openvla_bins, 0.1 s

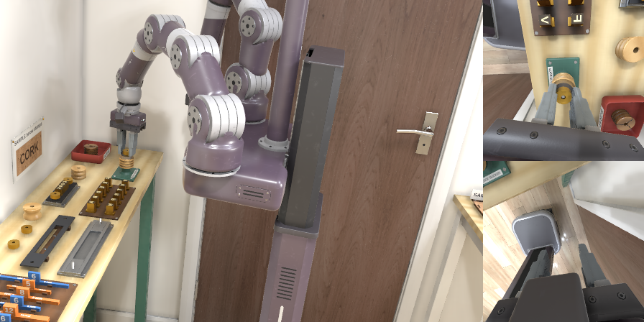R -138 -99 1699, -12 92 38, 23 -35 91, 50. L -349 -32 1625, -12 92 38, -96 -21 21, 25. Base. Camera 1529, 12 -92 -38

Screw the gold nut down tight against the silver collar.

128 128 128 128 128 128 135 128 128 128 127 141 133 0 128 128 128
